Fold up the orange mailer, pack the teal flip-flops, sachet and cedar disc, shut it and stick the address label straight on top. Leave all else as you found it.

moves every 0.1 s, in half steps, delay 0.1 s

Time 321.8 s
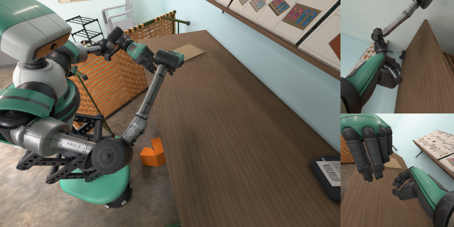C548 R500599404506594534517466592006t515536625i524557625m506557625r490541566l479539560e454600303 L476594405566574492463542583014t515468624i524439625m506439625r490459566l479461559e395607492

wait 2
B499499500
B494493503
B485483506
B477473509
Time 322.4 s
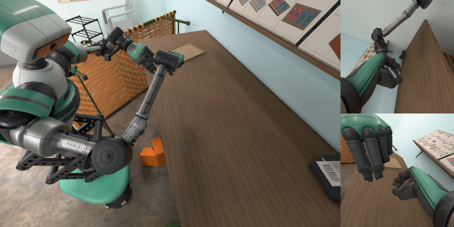C548 R499600404506594533517466593006t515536625i524557625m506557625r490541566l479539560e454600302 L475595404566574492463542583014t515468624i524439625m506439625r490459566l479461559e394607490

B472467511
B471465512
B473467512
B477473510
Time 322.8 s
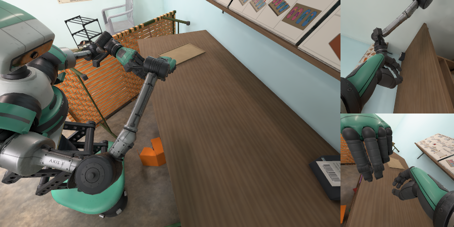C548 R489599392505594534514466593006t515536625i524557625m506557625r490541566l479539560e448600289 L465594392567574494461542582014t515468624i524439625m506439625r490459566l479461559e383607476

B484482507
hold
hold
hold
